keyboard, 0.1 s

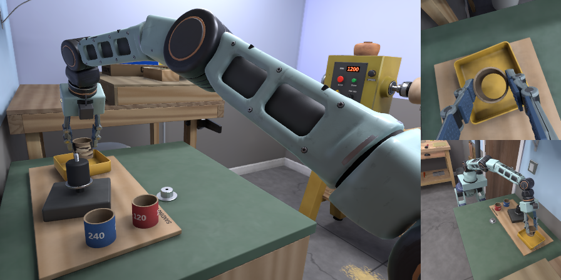R -358 240 746, -27 86 42, 84 0 55, 51. Base. Camera 347, 1 28 96, 100 -5 0

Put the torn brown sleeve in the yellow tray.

> f2 x2
